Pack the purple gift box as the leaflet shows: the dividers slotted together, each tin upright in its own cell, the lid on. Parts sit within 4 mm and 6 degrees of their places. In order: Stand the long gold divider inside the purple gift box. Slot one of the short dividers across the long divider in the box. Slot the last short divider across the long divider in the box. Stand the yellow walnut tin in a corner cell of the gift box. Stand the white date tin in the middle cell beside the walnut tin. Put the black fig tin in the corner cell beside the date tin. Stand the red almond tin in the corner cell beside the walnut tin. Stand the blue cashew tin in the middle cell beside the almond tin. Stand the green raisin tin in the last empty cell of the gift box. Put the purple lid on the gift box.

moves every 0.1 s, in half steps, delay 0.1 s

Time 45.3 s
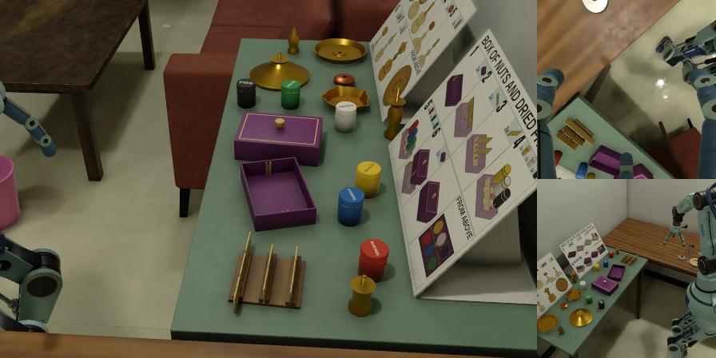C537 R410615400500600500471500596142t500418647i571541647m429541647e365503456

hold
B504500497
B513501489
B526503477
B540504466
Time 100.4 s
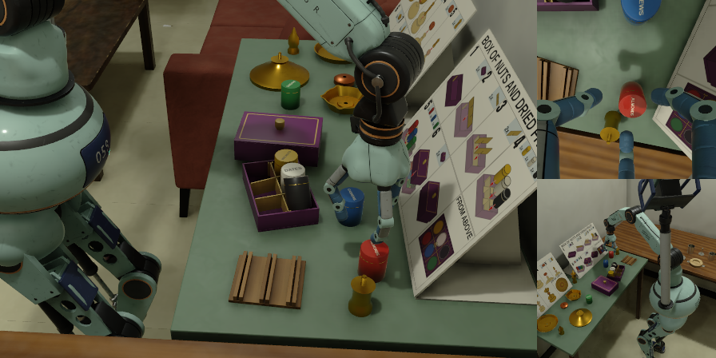C537 R536653424499600500595501469062t500461647i534520647m466519646e468546457

R509508491
R501502498
R500500500
hold
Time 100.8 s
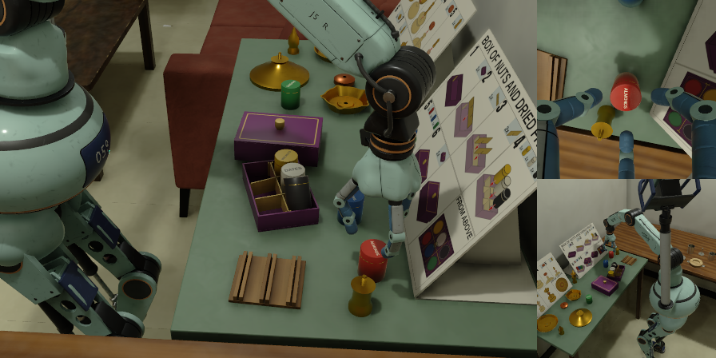C537 R538656421500600500595500469062t500461647i534520647m466519646e470551455

R500504500500502500500t500505500i496497500m504498500
R501512503
R501524503t500505500i496497500m504498500
R501530503t500503499i495497499m504498499
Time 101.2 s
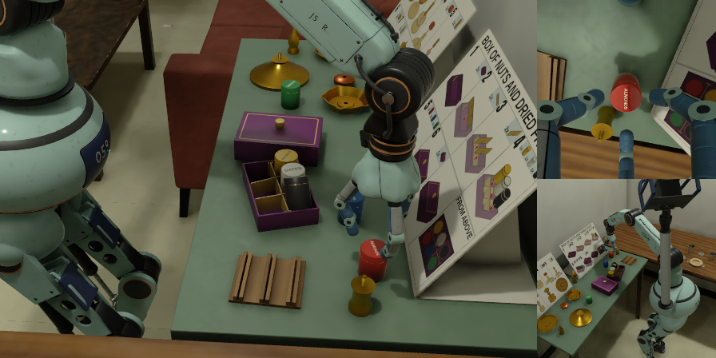C537 R538657421500600500595500468056t500465647i531518647m469518646e470551455

R500532500t500501500i499500500m500499500
R500528500t500505500i496498500m503498500
R500520500t500504501i496498501m503498501
R500512500t500504500i496498500
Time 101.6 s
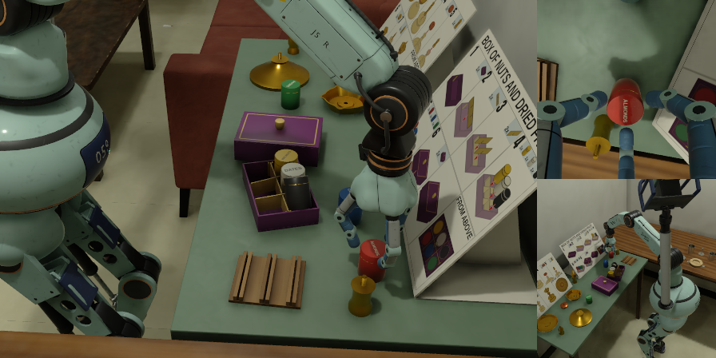C537 R538663421500600500595500468049t500468646i528516646m471517646e472555455

R500504500t500504500i495497500m504498500
Rm505498500
Rt500509497i489494496m511494496
Rt500517493i479488489m521488490
Rt500520491i476486486m524486487
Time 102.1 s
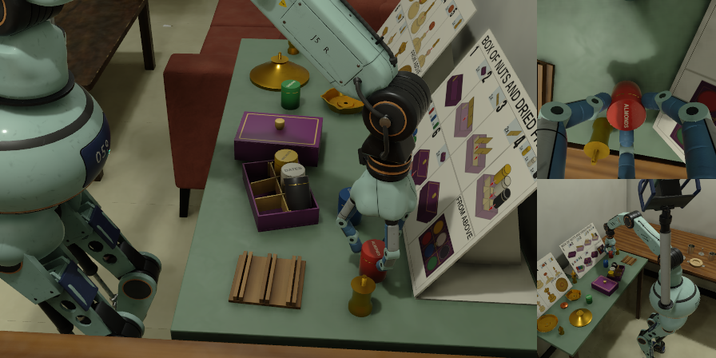C537 R538665421500600500595500468040t500473647i524514647m475515647e472556454

R500494500t500516493i480489490m520488490
R500480500t500515494i481489491m519488491
R499460502
R499438502
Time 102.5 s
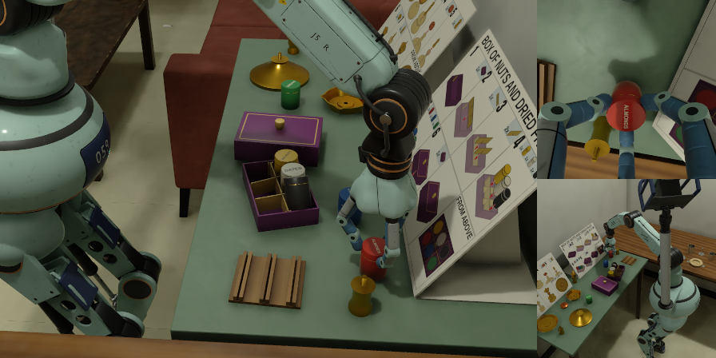C537 R538663421500600500595500469038t500474646i522513646m476514646e471555455

R494426508
R476438526500496500500
R460456552500494500500
R442474576500490500500
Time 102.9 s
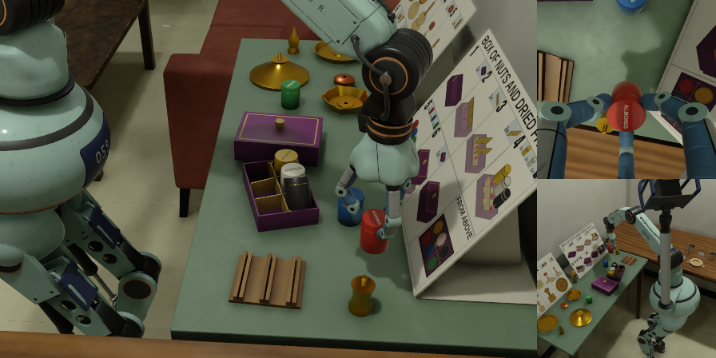C537 R536649424500600500595500470038t500474646i522513646m476514646e467544458

R430488591500488500500
R426496596502488501500
R426500596501488503500
R425502597501486503500
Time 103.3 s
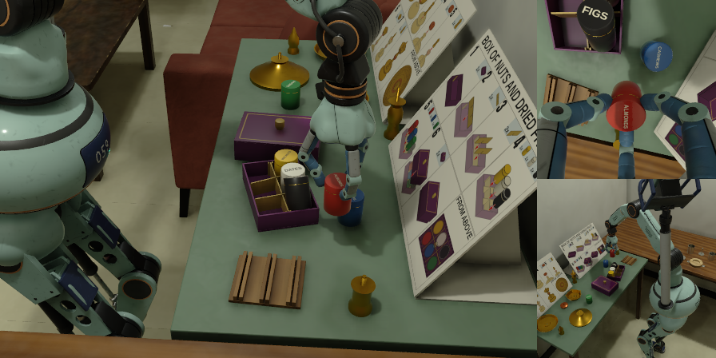C537 R522646442501600500597499477038t500474646i522513646m476514646e459527468

R425500597502486501500
R425500597502486501500
R427500594501488503500
R434502584501490503500
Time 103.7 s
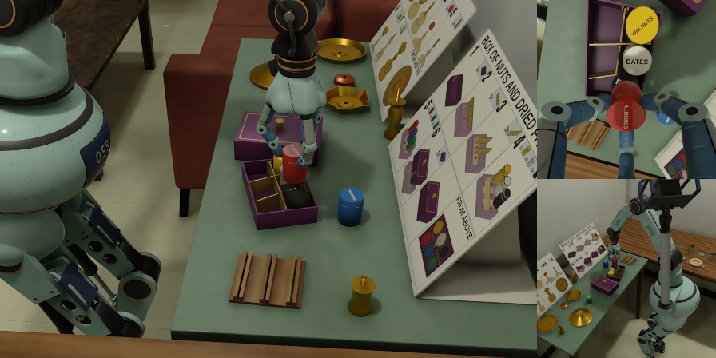C537 R506646463501600499599499488038t500474646i522513646m476514646e450516478

R444504571502490501500
R461506550502492501500
R477508531
R491506514
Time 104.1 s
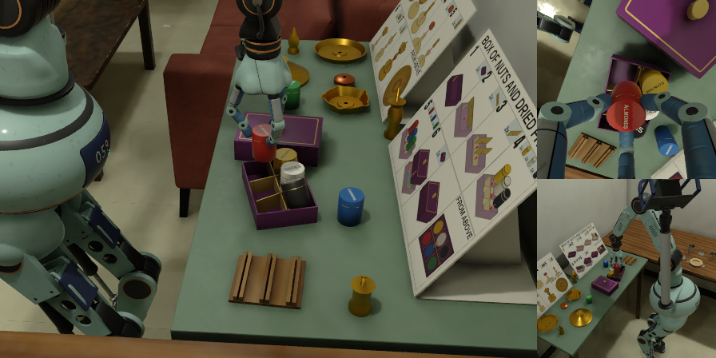C537 R493647479501600499600499495038t500474646i522513646m476514646e445511485

hold
hold
R498512499
R496528500
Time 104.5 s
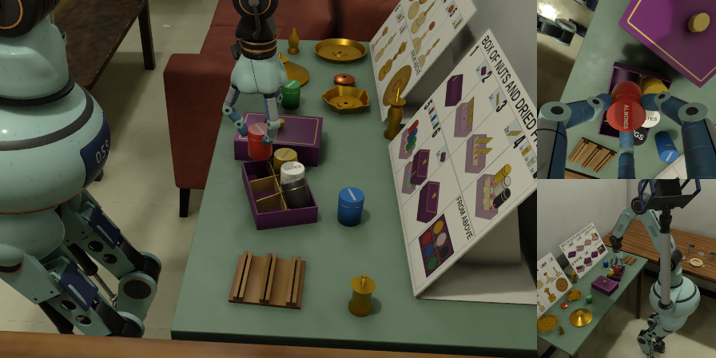C537 R492648481500600500600500495038t500474646i522513646m476514646e445511486

R496542500
R497550501
R500548500
R502540501
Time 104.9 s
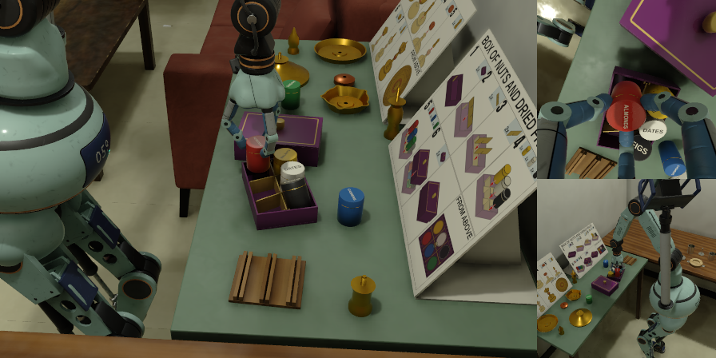C537 R491656481500600500600500495038t500474646i522513646m476514646e451516485

R500530500
R500522500t500512496i486491494m514490494
R500514500t500504498i495497498m505497498
R500506500t500499500i501501500m499501500
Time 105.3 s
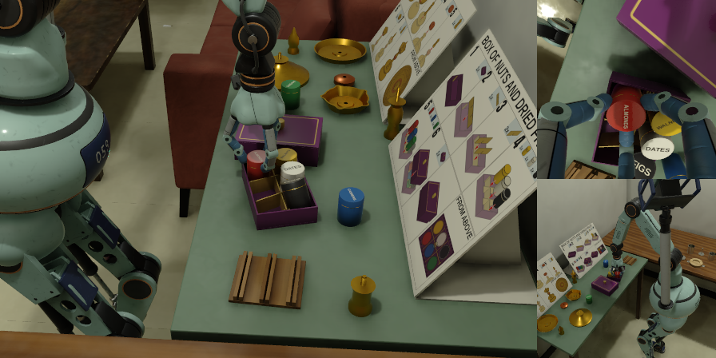C537 R491663481500600500600500495038t500473646i522513646m476514646e456521484

Rt500497500i503502500m497502500
Rt500496500i503502500m497502500
R500502500t500497500
Ri502501500m499500500
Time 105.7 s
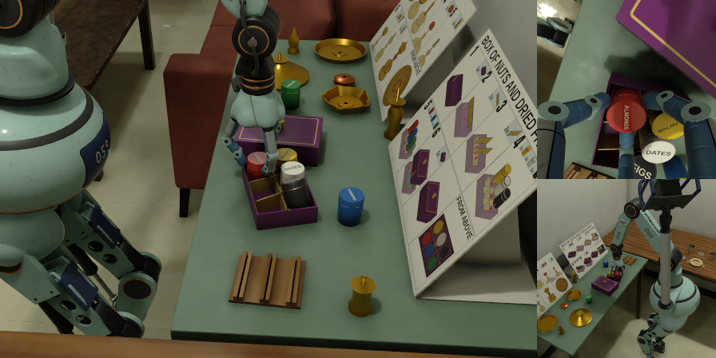C537 R491664481500600500600500495044t500470646i525515646m473516646e457521484

R500498500t500499500i502501500
R500484500
R501468498t500499500
R507454494
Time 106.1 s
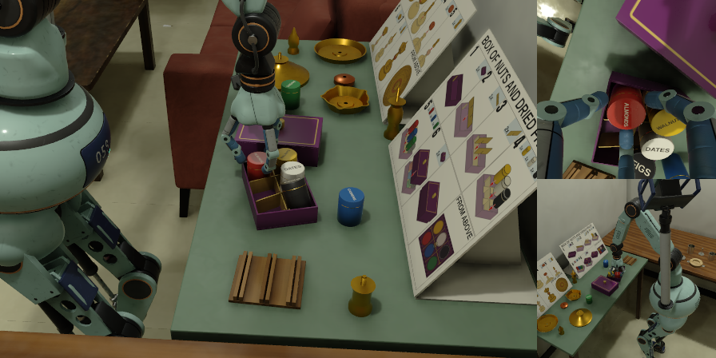C537 R492662481500600500600500495048t500468646i527516646m472516646e456520484

R519448489t500493500i506503500m495503500
R541454473m494503500
R566470458m495503500
R585486447
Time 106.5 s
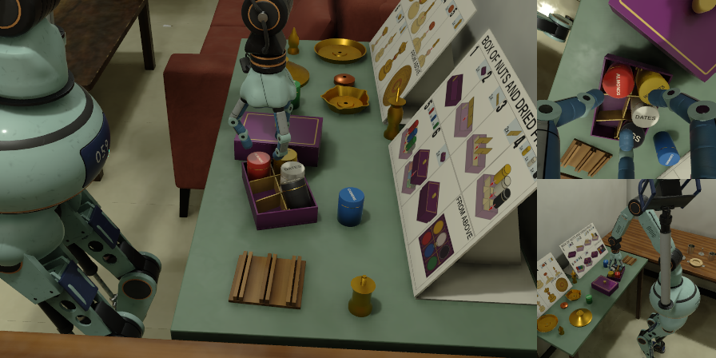C537 R498652476501600500600499495059t500462646i532519646m468518647e450516484

R595496439
R596500437
R594504441
R585512447
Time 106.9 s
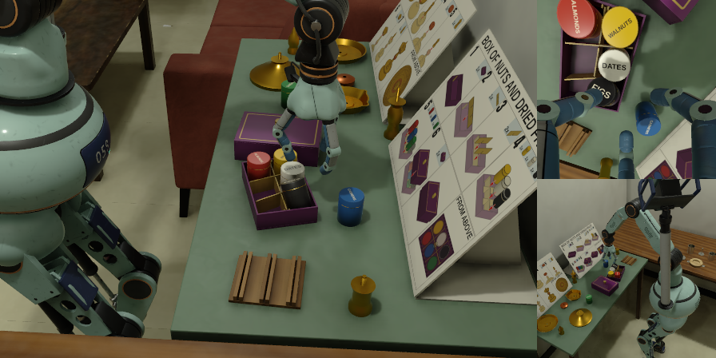C537 R518651464500600500600500495061t500461646i533519646m466519647e458524478

R569522457
R548522469
R531518481
R515510492
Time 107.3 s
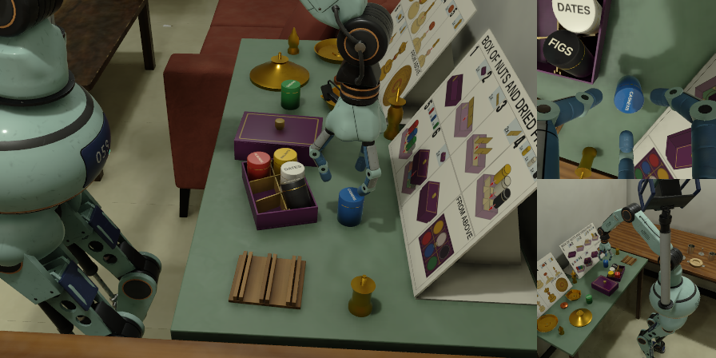C537 R532655455500600500600500495061t500461646i533519646m466519647e467535473

R504504497
hold
R500500500
R500502500t500504500i496498500m504498500
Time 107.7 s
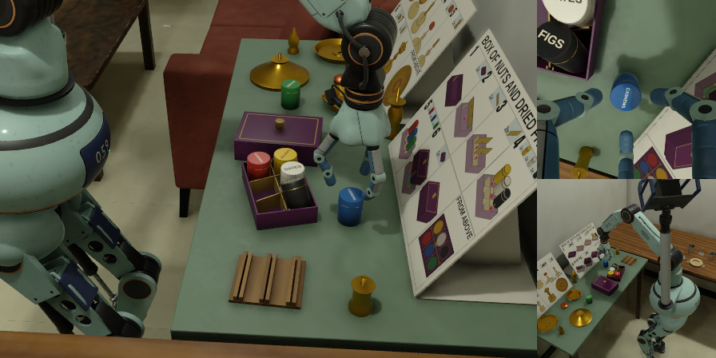C537 R533656455500600500600500495061t500461646i533519646m466519647e468537472

R499510502500502500500
R498522504t500504500i496498500m504498500
R498530504i497498499m504498499
R499532502t500509498i489494497m511494497
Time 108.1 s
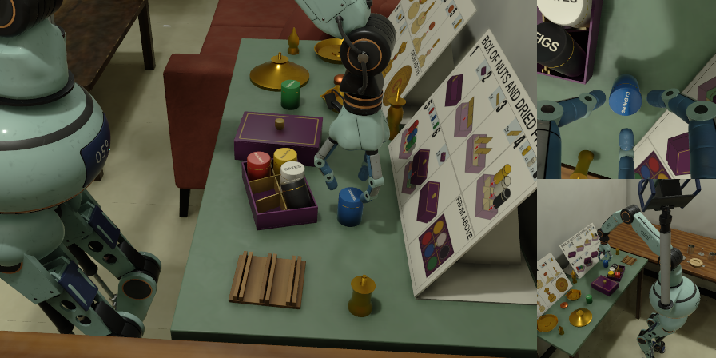C537 R533659455500600500600500494053t500465646i530517646m470517646e469538472

R502528501t500504500i496498500m504498500
R500522500t500504501i498499501m502499501
R499512502t500499501
Rt500509497i489493496m511493496
